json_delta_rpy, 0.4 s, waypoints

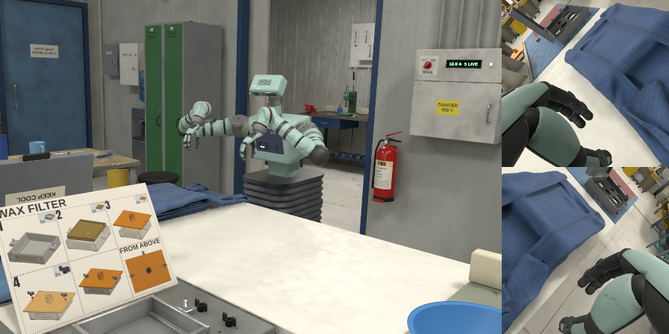R 493 -176 1016, -6 6 -100, 100 7 -5, 39, tips 12 13 105, 18 65 105, 4 66 105. L 491 188 1017, -5 -6 -100, -100 6 5, 39, tips 12 -13 104, 18 -65 105, 3 -65 106. Base. Camera 2064 1620 1386, -73 -66 -19, -67 74 3

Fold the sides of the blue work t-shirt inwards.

{"right": {"position": {"x": 37.3, "y": -7.8, "z": -42.4}, "rotation": {"roll": -0.4, "pitch": -11.0, "yaw": 24.8}, "grip": 0.50, "thumb": {"thumb_x": 0.1, "thumb_y": -0.7, "thumb_z": 0.0}, "index": {"index_x": 0.0, "index_y": -0.2, "index_z": 0.0}, "middle": {"middle_x": 0.1, "middle_y": 0.4, "middle_z": 0.0}}, "left": {"position": {"x": 37.4, "y": 5.7, "z": -43.0}, "rotation": {"roll": 0.6, "pitch": -10.7, "yaw": -24.7}, "grip": 0.49, "thumb": {"thumb_x": 0.1, "thumb_y": 0.7, "thumb_z": 0.0}, "index": {"index_x": 0.0, "index_y": 0.1, "index_z": 0.0}, "middle": {"middle_x": 0.0, "middle_y": 0.3, "middle_z": 0.0}}}
